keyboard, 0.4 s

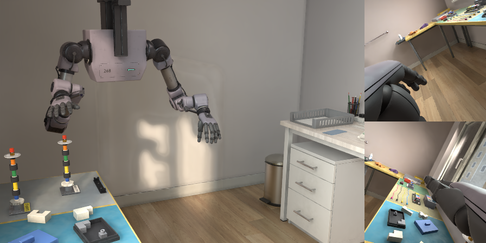R -423 359 1501, 29 86 -41, 12 -46 -88, 30, tips 55 104 75, 30 143 97, 5 155 100, -20 144 98, -44 122 85. L 104 518 1853, -7 96 -26, -38 22 90, 96, tips 15 12 123, 26 -105 124, 5 -106 125, -16 -106 122, -40 -102 103. Base. Camera 1379, 0 22 97, 100 0 0

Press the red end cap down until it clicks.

R> a3 r3 s1 x1
